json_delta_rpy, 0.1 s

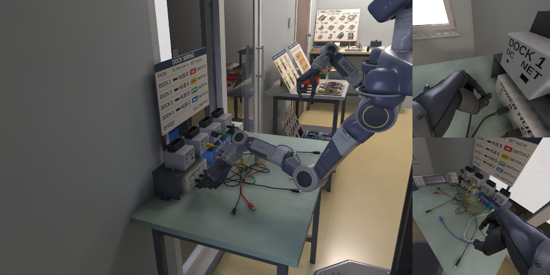R 364 -300 274, -16 34 -93, 91 42 0, 15, tips 15 26 124, 16 68 125, 7 44 74, -10 41 66, -21 39 60. L 660 218 35, 58 2 -81, 3 -100 0, 0, tips 18 -34 124, 17 -55 126, 7 -45 63, -10 -43 56, -22 -42 51. Base. Camera 113 1240 714, 42 -83 -38, -90 -43 -6

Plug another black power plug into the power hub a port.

{"right": {"grip": 0.16}, "left": {"position": {"x": 1.8, "y": 0.1, "z": -0.7}, "thumb": {"thumb_x": -0.1, "thumb_y": 1.1, "thumb_z": 0.5}, "index": {"index_x": -0.2, "index_y": -2.1, "index_z": 1.7}}}
